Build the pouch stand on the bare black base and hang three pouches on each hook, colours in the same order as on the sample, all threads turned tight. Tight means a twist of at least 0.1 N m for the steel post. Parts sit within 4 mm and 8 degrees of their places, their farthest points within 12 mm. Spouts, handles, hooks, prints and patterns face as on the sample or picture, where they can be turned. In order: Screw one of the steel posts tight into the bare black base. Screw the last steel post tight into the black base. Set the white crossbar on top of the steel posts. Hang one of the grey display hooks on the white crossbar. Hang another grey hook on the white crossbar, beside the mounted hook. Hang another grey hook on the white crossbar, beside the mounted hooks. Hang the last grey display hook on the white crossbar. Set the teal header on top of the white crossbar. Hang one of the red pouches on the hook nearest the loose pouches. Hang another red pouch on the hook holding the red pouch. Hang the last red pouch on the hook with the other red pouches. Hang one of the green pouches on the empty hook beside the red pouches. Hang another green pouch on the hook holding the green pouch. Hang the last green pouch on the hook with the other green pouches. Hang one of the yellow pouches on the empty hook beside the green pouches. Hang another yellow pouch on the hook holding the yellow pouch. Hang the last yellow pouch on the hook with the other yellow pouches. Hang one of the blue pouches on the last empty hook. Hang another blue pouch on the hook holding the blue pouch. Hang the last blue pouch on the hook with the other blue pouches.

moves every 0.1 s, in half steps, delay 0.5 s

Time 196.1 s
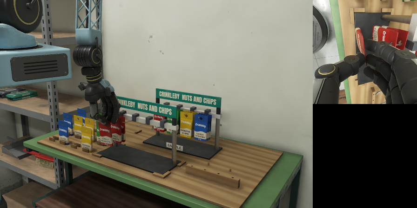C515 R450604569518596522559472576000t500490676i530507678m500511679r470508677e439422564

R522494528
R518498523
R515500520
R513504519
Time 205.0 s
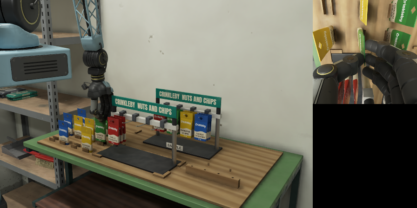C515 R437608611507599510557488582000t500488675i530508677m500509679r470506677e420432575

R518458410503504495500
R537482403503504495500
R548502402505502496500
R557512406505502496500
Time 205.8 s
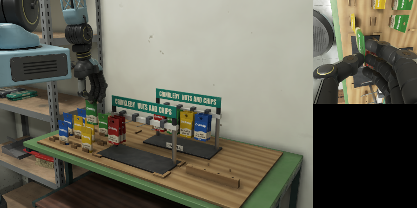C515 R436587584513598517558478578000t500488675i530508677m500509679r470506677e417406555

R570546450505502496500
R558538460504502498500
R537522475
R514508490
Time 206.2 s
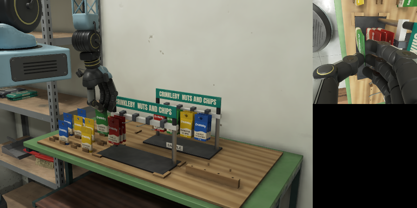C515 R452593567516597520559474577000t500488675i530508677m500509679r470506677e438411554

hold
hold
R512498518501500498500
R521498532
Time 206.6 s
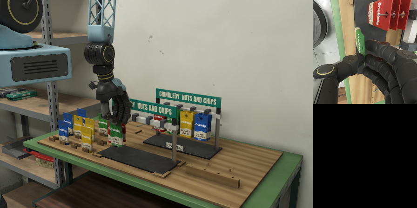C515 R464601559517596523559471575000t500488675i530508677m500509679r470506677e455420555

R521500532t500503499m500494497
R519500526
R515502520
R513506519
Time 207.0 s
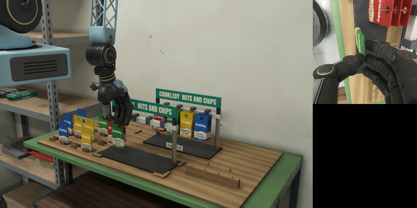C515 R465601560518596523559471575000t500488675i530508677m500509679r470506677e455420555

R512510518
R513510519
R514510518
R513510516
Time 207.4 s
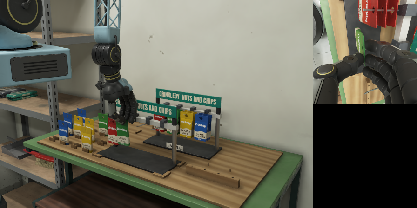C515 R469602566518596523559471575000t500488676i530508677m500509678r470506677e455420555

R507506510
hold
hold
Rt500503499m500496498
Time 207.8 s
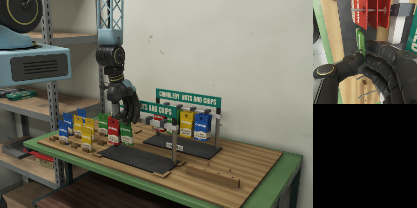C515 R472604570518596523559471575000t500488676i530508677m500509678r470506677e456422556

R500498500t500501500m500499500
R500496500t500499500i500501500m500501500
Rr500501500
Rt500499500i500502500r500502500
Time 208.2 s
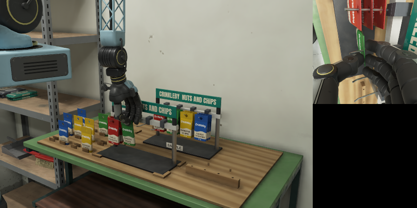C515 R473605571518596523559471575000t500488676i530508677m500509678r470506677e457423556

Rt500499500i500502500m500501500
Rt500496500i500504500m500503500r500504500
Rt500493499i500507500m500508499r500508500
Rt500494500m500506500r500508501
